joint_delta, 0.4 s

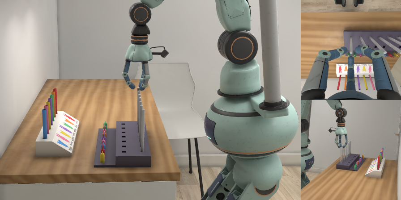R joints -2 3 132 0 37 -57, 324 11 179, 1 0 -100, 51 86 1, 23, tips 0 -19 146, 18 10 146, -16 10 146. Torso joints 276. Base. Camera 429 1638 558, -9 -96 -26, -100 9 2

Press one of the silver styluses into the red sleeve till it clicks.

R500528510500461500489t500507500i495497500m506497500
